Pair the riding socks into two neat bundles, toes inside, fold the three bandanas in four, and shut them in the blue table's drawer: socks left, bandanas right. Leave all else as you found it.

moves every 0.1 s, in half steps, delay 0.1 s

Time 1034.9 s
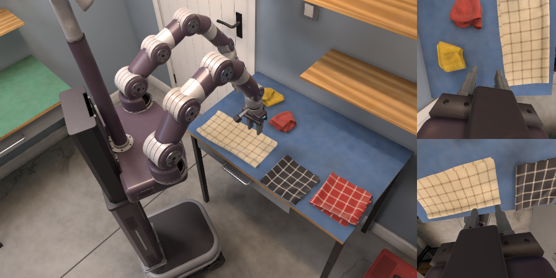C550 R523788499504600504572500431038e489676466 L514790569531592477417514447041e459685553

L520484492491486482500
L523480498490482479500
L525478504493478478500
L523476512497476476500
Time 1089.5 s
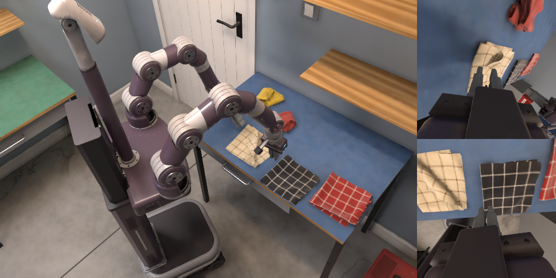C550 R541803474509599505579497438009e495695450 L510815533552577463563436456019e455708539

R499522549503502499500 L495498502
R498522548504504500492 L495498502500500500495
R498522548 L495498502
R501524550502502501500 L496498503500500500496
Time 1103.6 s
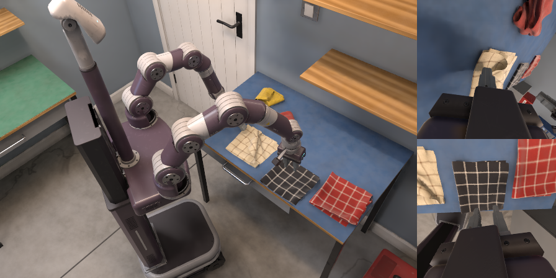C550 R556795453510599505582494443029e498693437 L515823532554575461561434457000e459717540

L521504481
L523500478
L524500476
L524500476
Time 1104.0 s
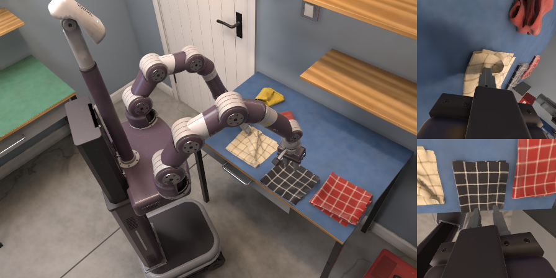C550 R556795453510599505582494443029e498693437 L521824528554575461561433457000e462719536

L524498476
L523498478
L523498478
L524498479
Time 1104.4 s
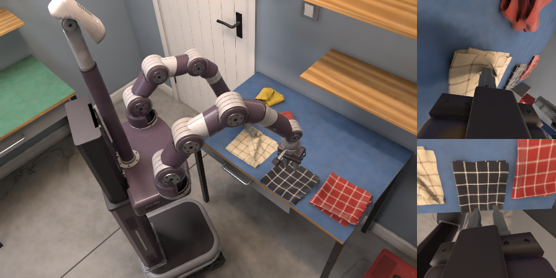C550 R556795453510599505582494443029e498693437 L526824523554575461561433457000e465720532

L523498481
L522498480
L523498481
L526496480
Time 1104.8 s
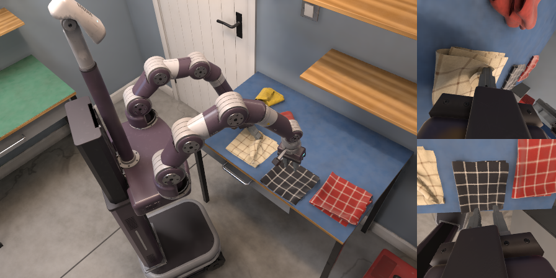C550 R556795453510599505582494443029e498693437 L532824518554575461561433457000e468721529

L524498479
L524498479
L523498478
L522496480
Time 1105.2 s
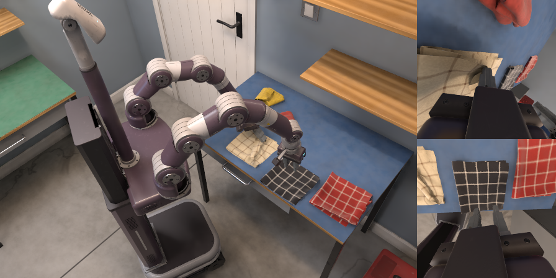C550 R556795453510599505582494443029e498693437 L538824514554575461561433457000e470723526

L524496479
L523496481
L523496481
L523496481
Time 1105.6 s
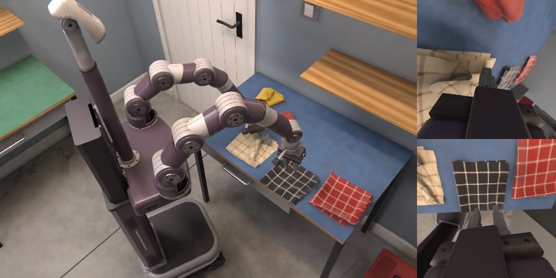C550 R556795453510599505582494443029e498693437 L543824510554575461561433457000e472724523

L523496478
L523492478
L521490481
L518486482
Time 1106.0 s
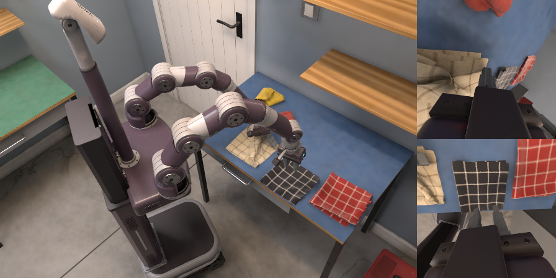C550 R556795453510599505582494443029e498693437 L549823505554575461561433457000e475726519

L515486483
L511488488
L506490492
L502494496
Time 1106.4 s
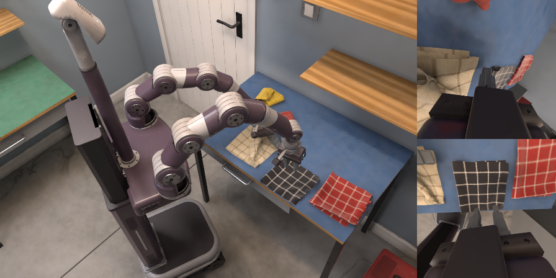C550 R556795453510599505582494443029e498693437 L552821501554575462561433457000e476725517

hold
hold
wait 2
L497480501500500500514
L495460502
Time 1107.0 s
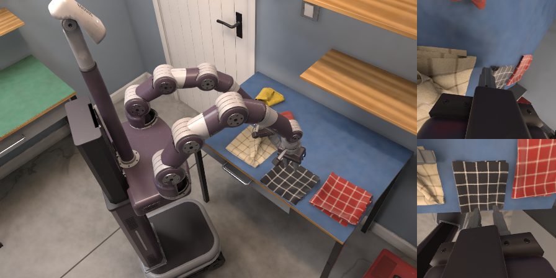C550 R556795453510599505582495443029e498693437 L553820501554575461561433457000e475724517

L490446506
L485446512498500499505
L477460518
L468478519500500500504
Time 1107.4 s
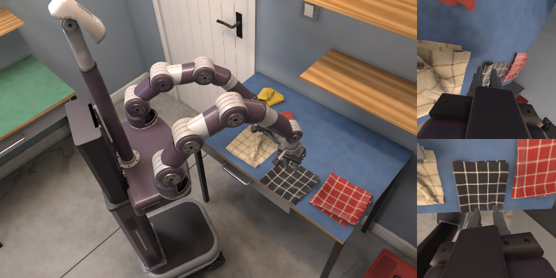C550 R556795453510599505582495443029e498693437 L551810503555574461561433458019e472715519

L454486524
L442488526500500500504
L433492531
L427494532500500500504
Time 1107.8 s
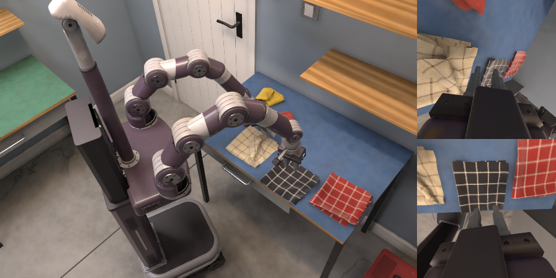C550 R556795453510599505582495443029e498693437 L542807507555574462561433458027e467710521

L428496535
L434498536
L443504536
L449512534
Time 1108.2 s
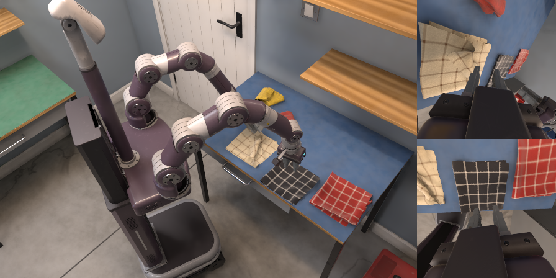C550 R556795453510599505582495443029e498693437 L526806516556574462560432458031e458705527

L452522532
L456532533501502503504
L461536532
L466538527500500500500
